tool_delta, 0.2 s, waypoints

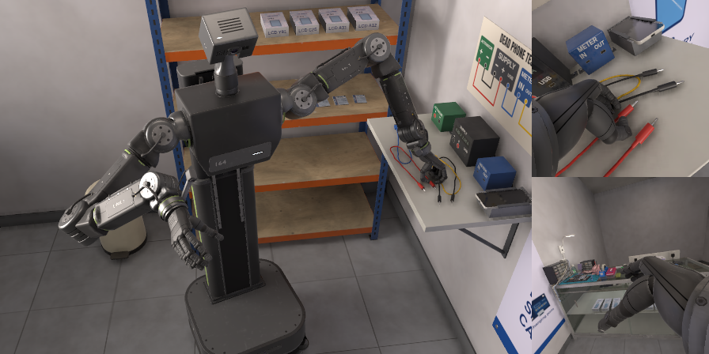R -138 730 721, 79 52 -31, -17 -30 -94, 81, tips 13 -10 103, 18 89 104, 3 90 105, -11 90 102, -24 88 86. L 523 1026 1284, -11 95 -29, -99 -11 3, 8, tips 14 -25 90, 14 -54 92, 5 -37 62, -8 -34 56, -18 -33 50. Base. Camera 1026, -2 60 80, 100 4 0

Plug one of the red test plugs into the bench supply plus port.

R500500500 L499500502499500500496t500497501i500505500m500500501r500500500l501500500 B500500500
